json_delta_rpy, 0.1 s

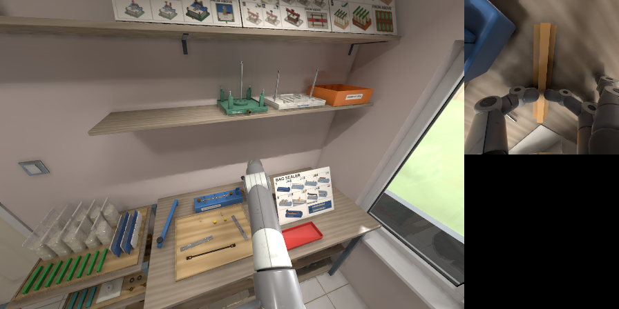R 763 -256 11, 3 -4 -100, 62 -79 4, 7, tips 0 -16 157, 30 106 170, 0 14 159, -30 106 170. Base. Camera 26 131 886, 81 -25 -53, -29 -96 0

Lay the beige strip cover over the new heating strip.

{"arm": {"position": {"x": -0.1, "y": 0.3, "z": 9.4}, "grip": 0.00, "index": {"index_x": 0.0, "index_y": -2.7, "index_z": 1.7}, "ring": {"ring_x": 0.0, "ring_y": -2.7, "ring_z": 1.7}}}
